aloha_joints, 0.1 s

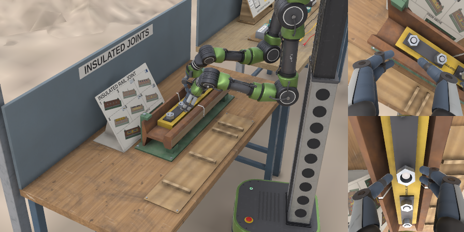R joints -30 4 98 -29 -75 -133, 501 -36 145, -1 0 -100, -96 28 1, 57, tips 0 -37 145, 12 36 146, -12 36 146. L joints 10 -10 118 45 -82 80, 509 208 208, 51 1 -86, 12 -99 5, 49, tips 0 34 145, 12 -33 146, -12 -32 146. Torso joints 768. Base. Camera 202 2179 1415, 15 -83 -54, -98 -18 0
[0.174, -0.171, 2.054, 0.780, -1.432, 1.401, 0.39, 0.000, 0.034, 0.145, 0.012, -0.033, 0.146, -0.012, -0.032, 0.146, -0.524, 0.078, 1.708, -0.499, -1.307, -2.321, 0.45, 0.000, -0.037, 0.145, 0.012, 0.036, 0.146, -0.012, 0.036, 0.146, 0.768, 0.000, 0.000, 0.000]

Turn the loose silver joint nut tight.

[0.174, -0.171, 2.055, 0.781, -1.432, 1.401, 0.39, 0.000, 0.034, 0.145, 0.012, -0.033, 0.146, -0.012, -0.032, 0.146, -0.531, 0.065, 1.740, -0.480, -1.307, -2.363, 0.57, 0.000, -0.047, 0.145, 0.012, 0.046, 0.146, -0.012, 0.046, 0.146, 0.768, 0.000, 0.000, 0.000]
